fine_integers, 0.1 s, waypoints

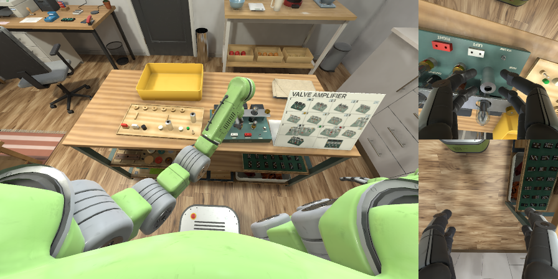R 217 -594 868, 0 0 -100, 100 3 0, 126, tips 18 -74 147, 18 74 147, -18 74 147, -18 -74 147. L 552 -83 901, 18 5 -98, -21 98 1, 41, tips 19 28 147, 18 -28 147, -18 -28 147, -18 28 146. Base. Camera 101 0 1478, 52 2 -86, 4 -100 0
21743,-59425,86827,21863,22556,-24,12610,1842,-7385,14667,1842,7367,14672,-1842,7368,14672,-1842,-7368,14672,55196,-8283,90123,-3151,29399,403,4083,1859,2849,14665,1842,-2833,14671,-1842,-2823,14660,-1842,2801,14631,0,0,0

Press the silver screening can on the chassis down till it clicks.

21742,-59434,86822,21749,22675,-58,12610,1842,-7381,14668,1842,7362,14675,-1842,7362,14675,-1842,-7362,14675,55282,-8189,90971,-3158,29385,412,4155,1859,2859,14663,1842,-2913,14663,-1842,-2822,14674,-1842,2826,14649,2,-2,-2
